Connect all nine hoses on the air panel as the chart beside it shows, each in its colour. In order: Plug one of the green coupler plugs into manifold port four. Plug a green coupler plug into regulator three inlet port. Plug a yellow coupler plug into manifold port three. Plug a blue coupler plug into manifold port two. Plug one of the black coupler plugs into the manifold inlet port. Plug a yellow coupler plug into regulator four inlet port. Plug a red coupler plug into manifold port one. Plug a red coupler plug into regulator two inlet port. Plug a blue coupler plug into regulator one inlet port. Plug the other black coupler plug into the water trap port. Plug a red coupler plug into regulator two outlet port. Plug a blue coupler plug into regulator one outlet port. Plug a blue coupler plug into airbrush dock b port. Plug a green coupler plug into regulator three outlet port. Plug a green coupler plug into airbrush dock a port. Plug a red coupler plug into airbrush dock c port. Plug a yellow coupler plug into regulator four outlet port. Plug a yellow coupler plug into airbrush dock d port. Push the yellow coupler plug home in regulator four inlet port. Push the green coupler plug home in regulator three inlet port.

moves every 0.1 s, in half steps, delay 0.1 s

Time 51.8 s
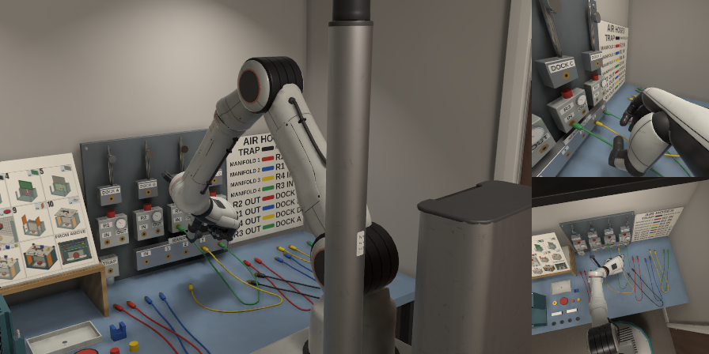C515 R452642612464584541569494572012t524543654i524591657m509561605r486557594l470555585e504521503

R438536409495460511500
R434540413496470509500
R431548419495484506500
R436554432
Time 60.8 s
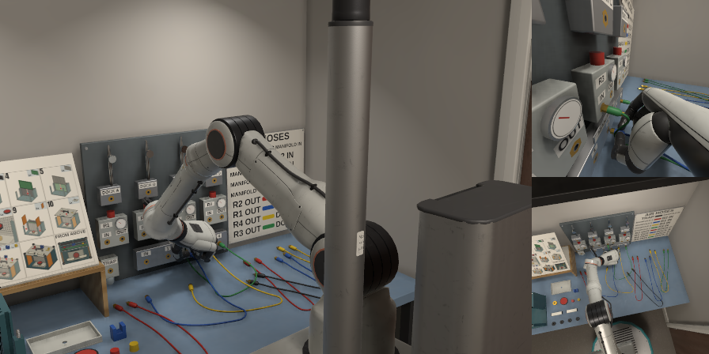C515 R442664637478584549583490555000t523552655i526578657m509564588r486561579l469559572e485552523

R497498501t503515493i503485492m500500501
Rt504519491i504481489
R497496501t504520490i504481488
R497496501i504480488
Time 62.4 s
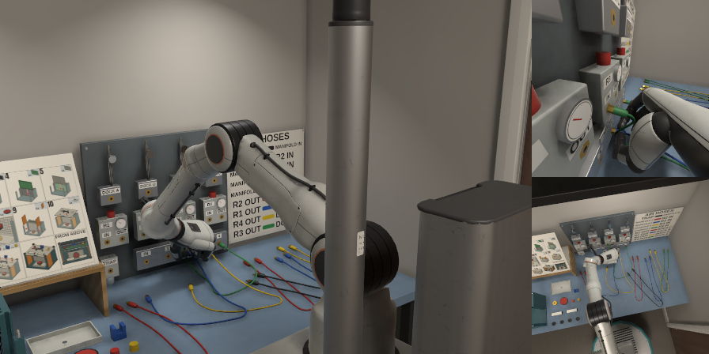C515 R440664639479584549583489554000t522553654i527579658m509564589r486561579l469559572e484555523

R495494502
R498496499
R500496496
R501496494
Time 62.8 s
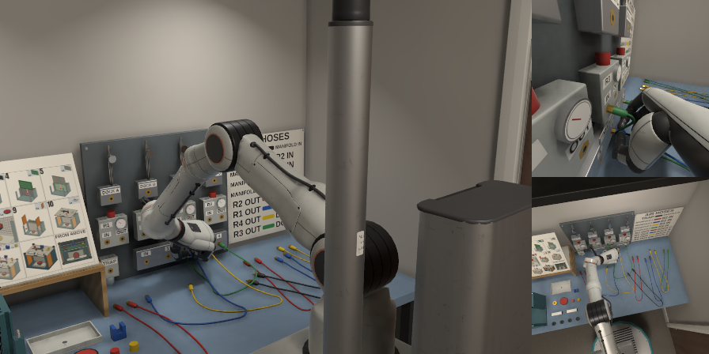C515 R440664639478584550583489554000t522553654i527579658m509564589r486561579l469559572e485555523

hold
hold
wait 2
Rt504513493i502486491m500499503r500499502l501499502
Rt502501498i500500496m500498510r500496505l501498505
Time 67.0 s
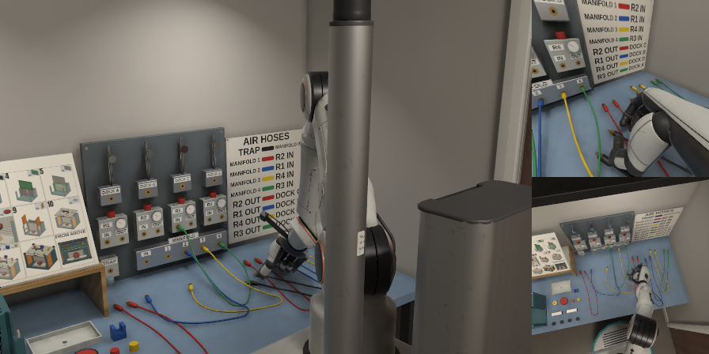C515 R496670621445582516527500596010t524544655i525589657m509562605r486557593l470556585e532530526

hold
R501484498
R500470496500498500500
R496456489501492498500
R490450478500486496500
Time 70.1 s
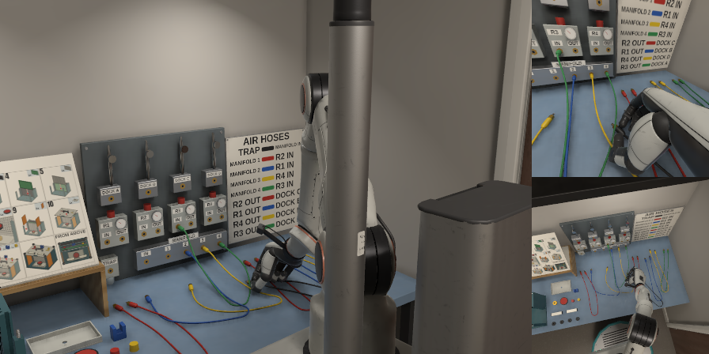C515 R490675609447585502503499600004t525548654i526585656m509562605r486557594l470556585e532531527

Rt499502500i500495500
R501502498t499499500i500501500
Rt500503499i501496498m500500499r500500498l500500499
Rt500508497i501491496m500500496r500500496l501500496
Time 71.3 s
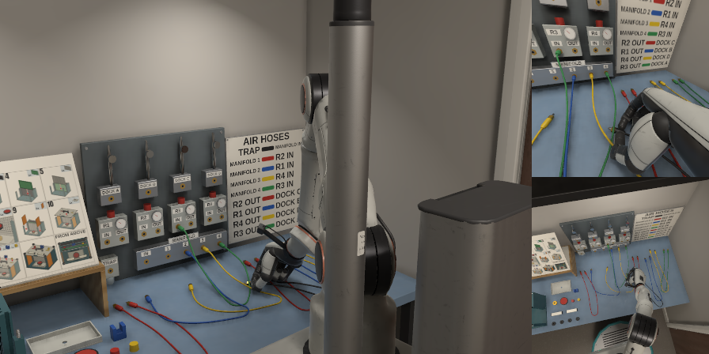C515 R490675609447585502503499600000t525552653i526579656m509561593r486558583l470558575e532532527

hold
Rm500502498r499502498l500501498
R499500497
R501498498
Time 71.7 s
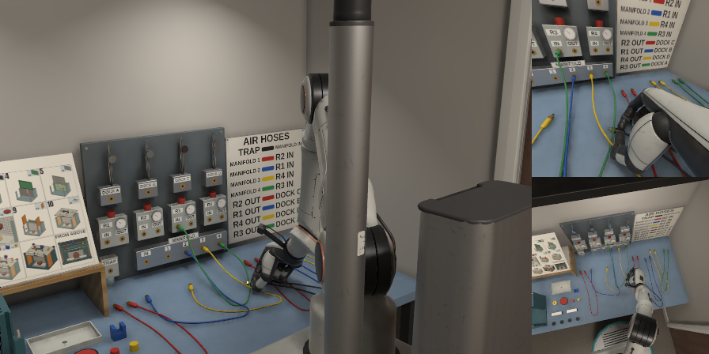C515 R490675609447585502503499600000t525552653i527578656m509563590r486560580l469559573e532532527

R501492498t501511496m500501499r500502499
R501484498t501510496i501490495
R508472497t501507498i501493497r500501499
R519464497t501505499i501495498
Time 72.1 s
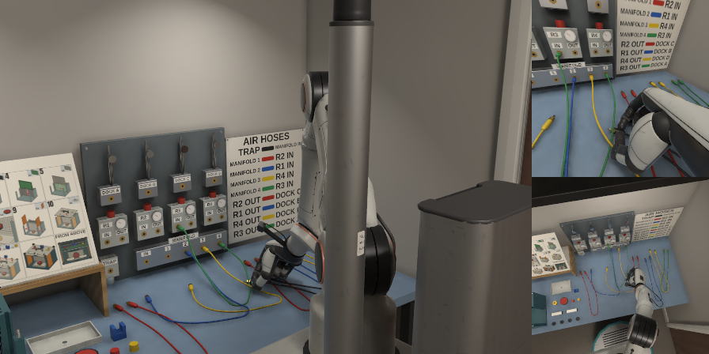C515 R490672609447585502503499600000t524552654i526578656m509564589r486561580l469559572e532529525

R538468498t501506498i501494497
R556474497
R551458494t501507497i501493496
R534432489t501506497i501494497
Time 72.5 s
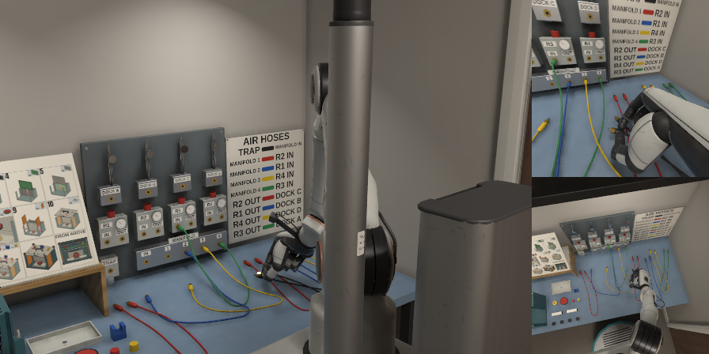C515 R499666608447585502503499600000t524552655i526578657m509564589r486561579l469559572e536526522

R489422471t501507497i501493497
R447420452t501508497i501492496
R421432442498506499500t502509496i502491495
R415448444498514499500t502510495i502490494
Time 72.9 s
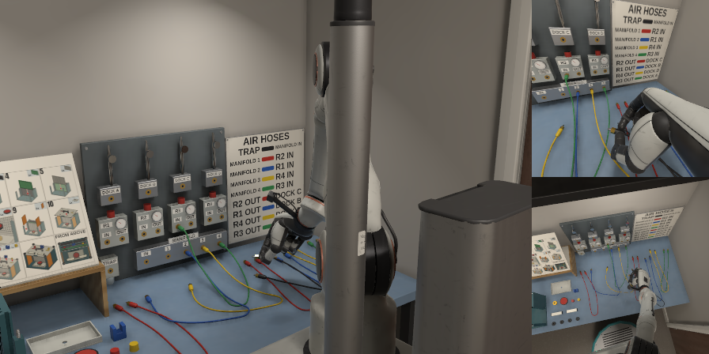C515 R492648600447585504506499600000t524552655i526578657m509564589r486561579l469559572e534513503

R426468456500516500500t502512495i502488494
R443484475499514502500i502488493
R456496487499514502500
R460498491499512502500t502512494
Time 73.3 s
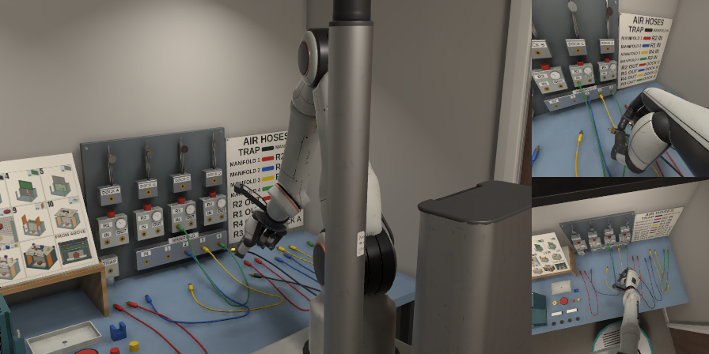C515 R479644594448585510518499598000t524552655i526578657m509564589r486561579l469559572e529510494

R465498491499512502500
R468496492500512500500
R469496491500510500500
R468498494499512502500
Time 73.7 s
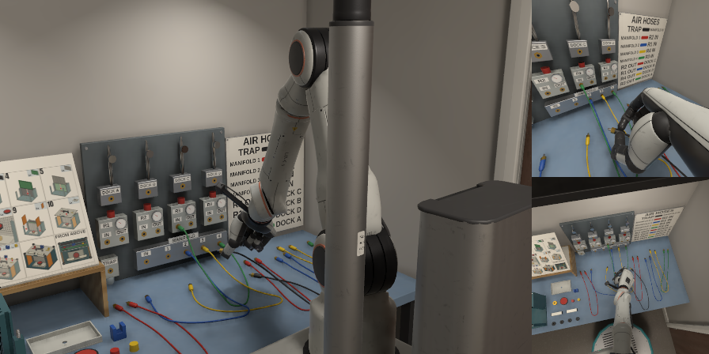C515 R472643593449585514526499596000t524552655i526578657m509564589r486561579l469559572e526510493

R467504500499514502500
R465508504500514500500
R463508505500516500500
R458508505500520500500
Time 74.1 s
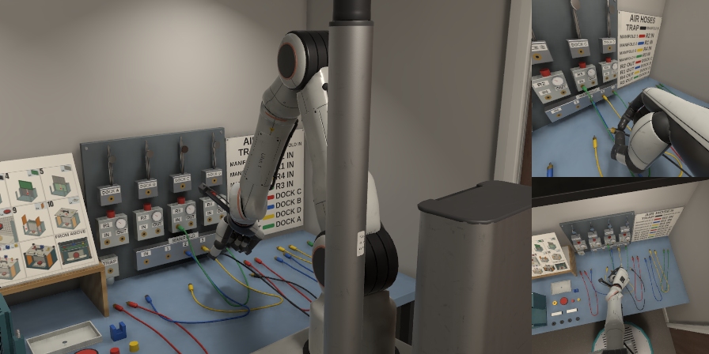C515 R463645594451585520538500592000t524552655i526578657m509564589r486561579l469559572e519512494

R456512504500522500500
R449508506500524500500
R442504507500526500500
R438500505500526500500
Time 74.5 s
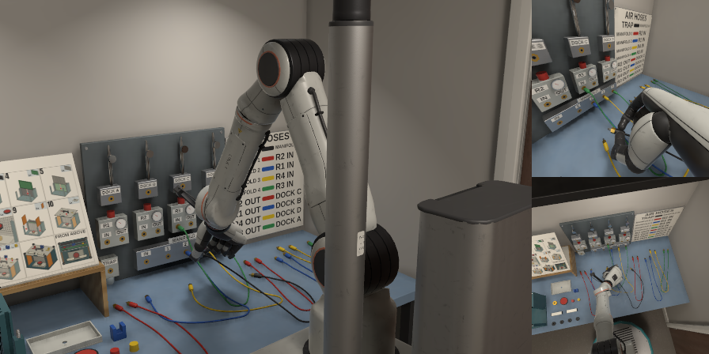C515 R452647597456585529554500584000t524552655i526578657m509564589r486561579l469559572e509516497

R438500505499528502500
R427498507499530502500
R408498505500534500500
R403508507500534500500
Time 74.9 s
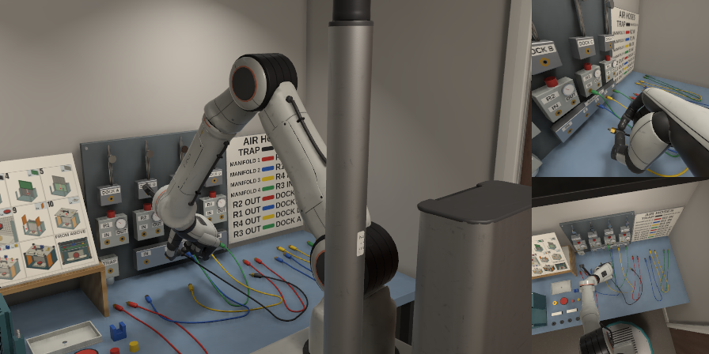C515 R439647599462585537570501571000t524552655i526578657m509564589r486561579l469559572e500521499

R414528521500526500500
R436546535500516500500
R464552541499508502500
R479550541501502503500
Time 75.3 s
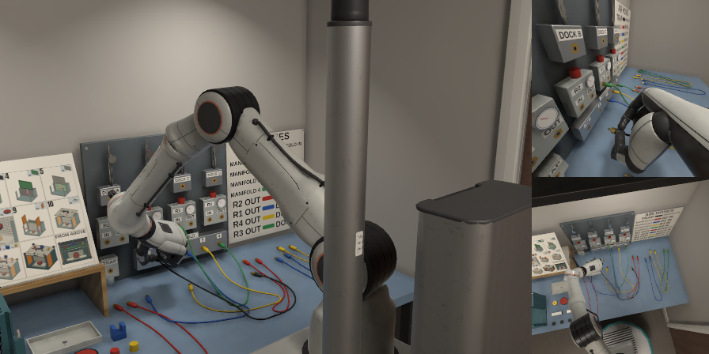C515 R422655604470586542582500558000t524552655i526578657m509564589r486561579l469559572e483536504

R486538535
R487524529
R489512526
R494504519
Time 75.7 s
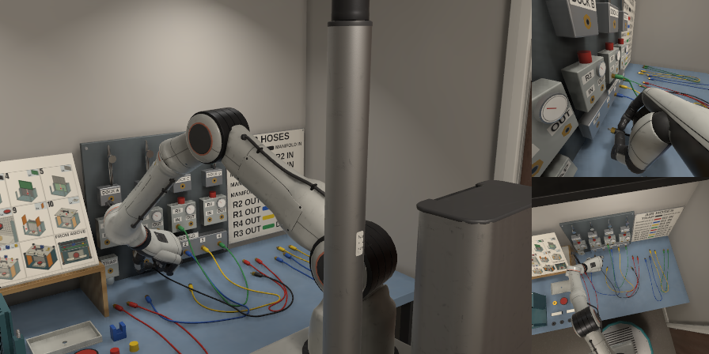C515 R418663612470585543582500558000t524552655i526578657m509564589r486561579l469559572e477548511

R499498508
Rt502509496i502490495
Rt501505498i501494497
hold
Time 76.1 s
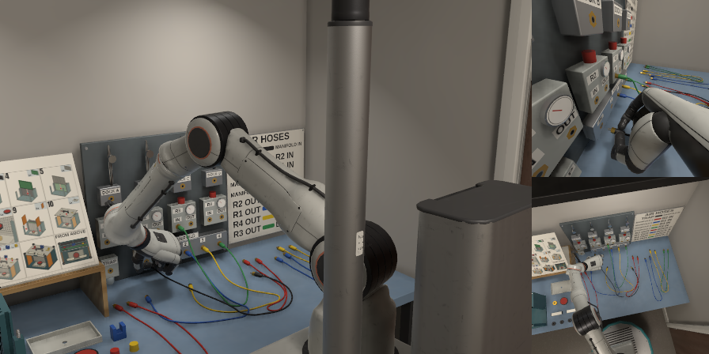C515 R417663613469585543582500558000t524552655i526578657m509564589r486561579l469559572e477549511

hold
hold
hold
hold
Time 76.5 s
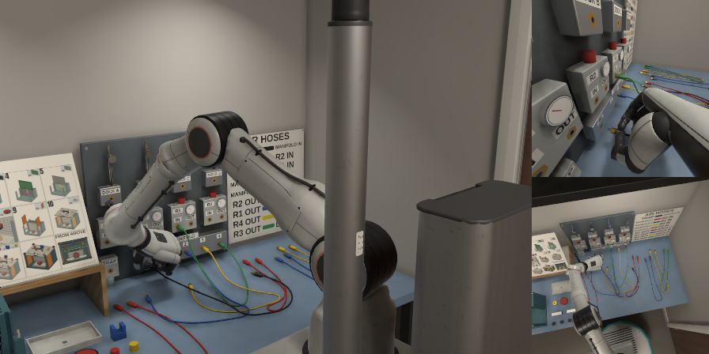C515 R417663613469585543582500558000t524552655i526578657m509564589r486561579l469559572e477549511

hold
hold
hold
hold
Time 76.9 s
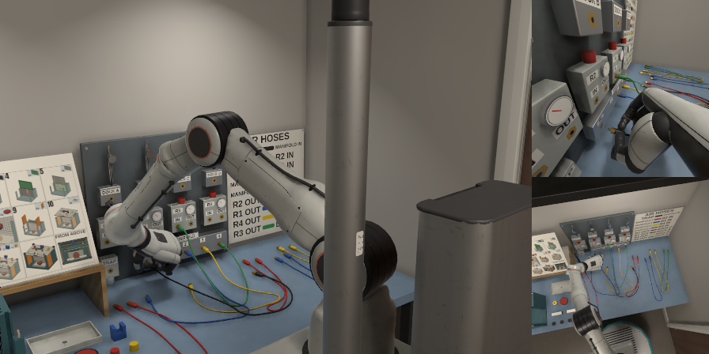C515 R417663613469585543582500558000t524552655i526578657m509564589r486561579l469559572e477549511

R499500506498502499500
R498502514498504499500
R497504516498504499500
R496502514498504499500
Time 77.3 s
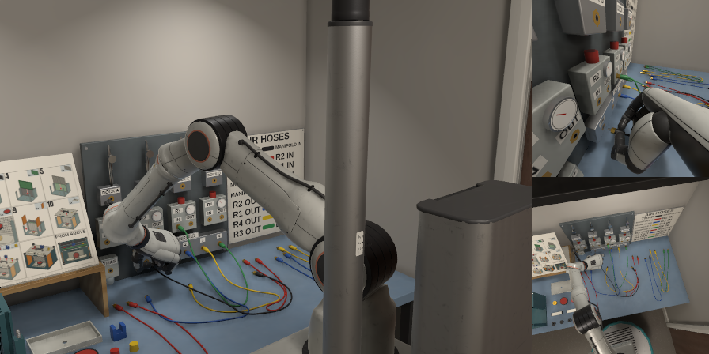C515 R417664615471586543583500556000t524552655i526578657m509564589r486561579l469559572e477551512

R497498512498504499500
R497498507498502499500
R498498505498502499500
R498498505
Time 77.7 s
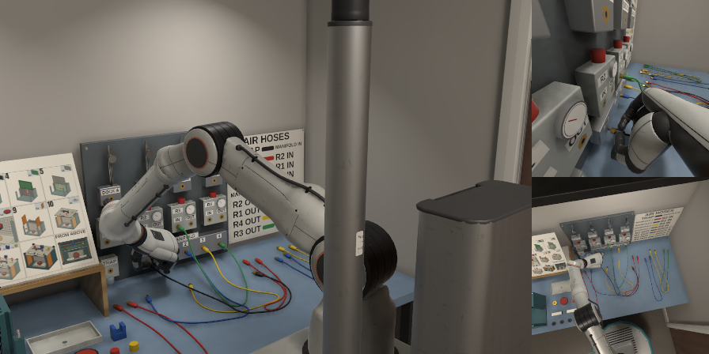C515 R416664618473587542584501554000t524552655i526578657m509564589r486561579l469559572e475555514

R498498505
hold
R498496504t501507497i501493496
Rt502508496i502491495
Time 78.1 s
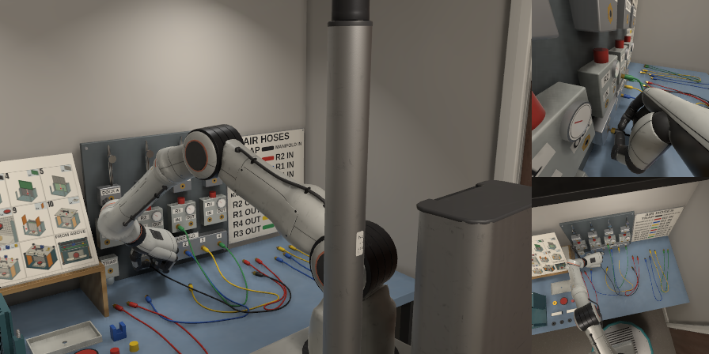C515 R415665618473587541584501554000t523552655i526578657m509564589r486561579l469559572e475556514

Rt502509496i502490494
Rt502510496i502489494
Rt502511495i502488493
Rt503512495
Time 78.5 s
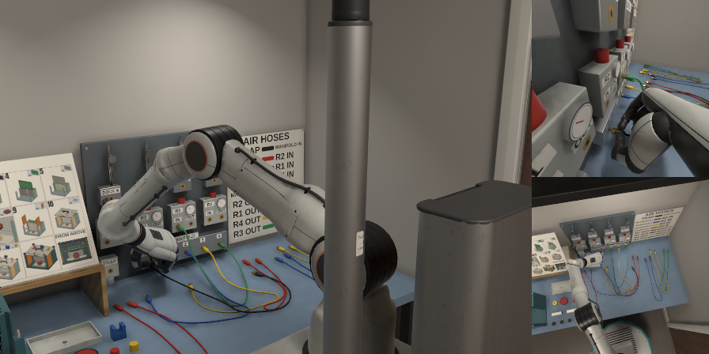C515 R415665619473587541584501554000t523552655i526578657m509564589r486561579l469559572e475556515

hold
Rt503514493i503486491
Rt504518491i504482489
R499494502t504519490i504481488
R499492502
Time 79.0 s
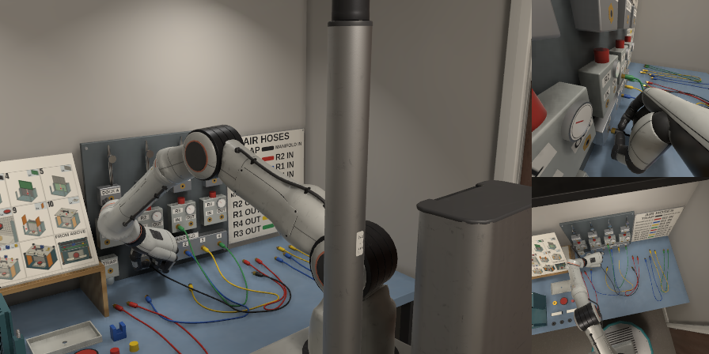C515 R415665619473587541584501554000t523552655i526578657m509564589r486561579l469559572e475556515

hold
R497492503
R496492505
R495494506
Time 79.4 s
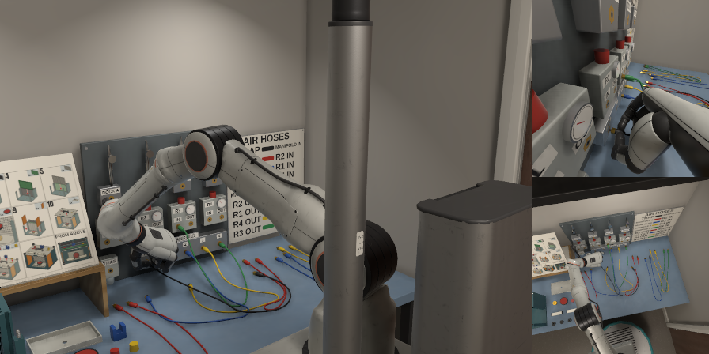C515 R415664619473587541584501554000t523552655i526578657m509564589r486561579l469559572e475556515

R494494508
R491494509
R491494509
R491494511
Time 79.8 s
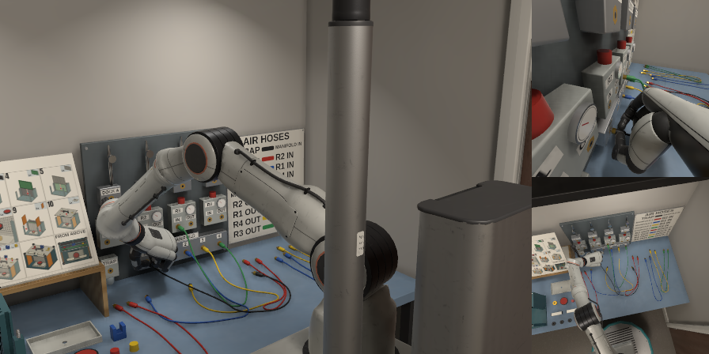C515 R414664620473587541584500554000t522552654i526579657m509564589r486561579l469559572e475558515

R490494513
hold
hold
hold
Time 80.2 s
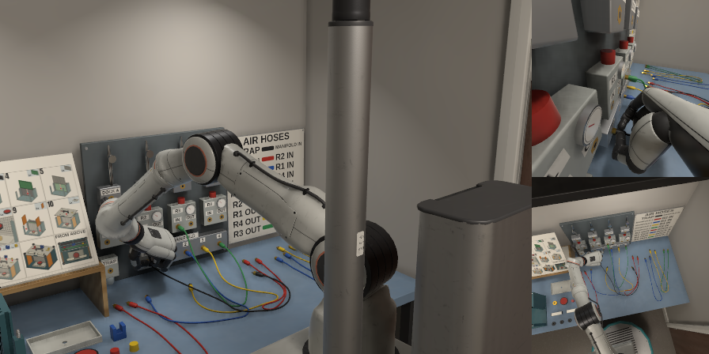C515 R414665620473587541584500554000t522552654i526579657m509564589r486561579l469559572e474559515

hold
hold
R497492503
R500494500
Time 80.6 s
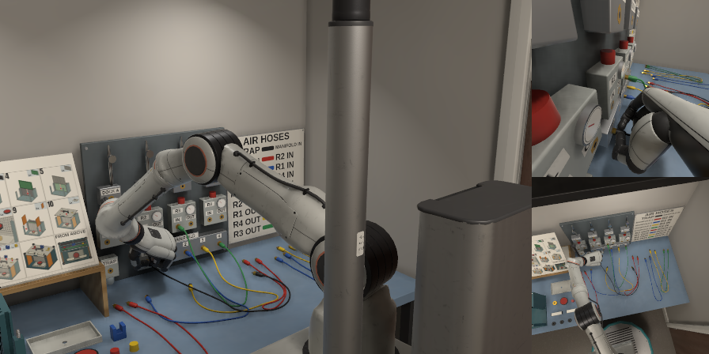C515 R414664620473587541584500554000t522552654i526579657m509564589r486561579l469559572e474559515

R501494498
R502494496
R502494496
hold
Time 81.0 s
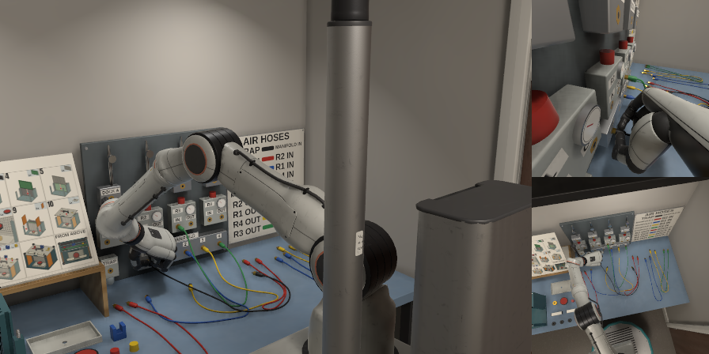C515 R414664620473587542584501554000t522552654i527579657m509564589r486561579l469559572e475558515

hold
Rt506519491
hold
hold
Rt503510495i502489494
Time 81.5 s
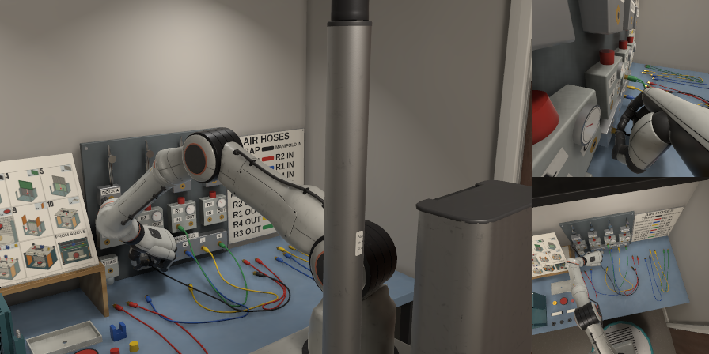C515 R414664620473587541584501554000t523553655i527579658m509564589r486561579l469559572e475558515

Rt500499500i500499500
Ri500501500
Rt500498500i500502500
Rt500497500i500502499
Rt500496500i500503500
